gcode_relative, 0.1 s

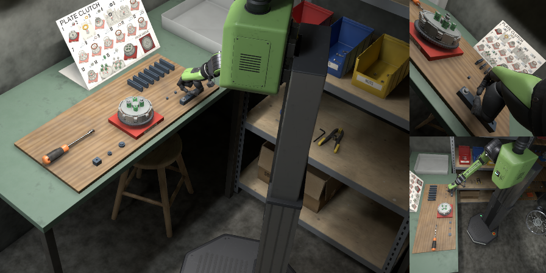R 320 -400 897, 11 -10 -99, 98 -18 13, 1, tips 18 34 107, 19 56 108, 6 44 68, -10 41 60. Base. Camera -66 1304 2317, 13 -71 -69, -98 -21 4

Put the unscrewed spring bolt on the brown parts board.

G91 G1 X-0.2 Y0.8 Z-0.5 A-0.7 B-0.7 C2.1 S0.4
